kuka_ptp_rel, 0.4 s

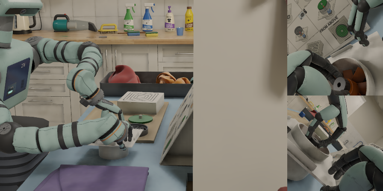R joints 56 50 -21 66 149 -96 -46, 595 -224 873, 4 49 -87, 7 86 50, 22, tips 13 22 105, 18 56 105, 3 57 105. L joints 112 3 -83 65 102 -116 149, 533 -146 884, 0 0 -100, -90 -43 0, 21, tips 13 -22 105, 18 -56 105, 4 -55 105. Torso joints 162. Base. Camera 953 -1605 1400, -20 95 -25, 98 20 -2

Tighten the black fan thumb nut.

R: PTP_REL {A1 -0.07, A2 0.05, A3 0.05, A4 0.05, A5 0.06, A6 -0.02, A7 -0.02}
L: PTP_REL {A1 -9.10, A2 13.15, A3 6.90, A4 17.41, A5 -20.77, A6 26.82, A7 -49.13}
L: GRIP(2.6)
L: SET_thumb({thumb_x 2.2, thumb_y -21.0, thumb_z -10.4})
L: SET_index({index_x -0.7, index_y 14.3, index_z -6.5})
L: SET_middle({middle_x -0.1, middle_y 7.3, middle_z -3.9})
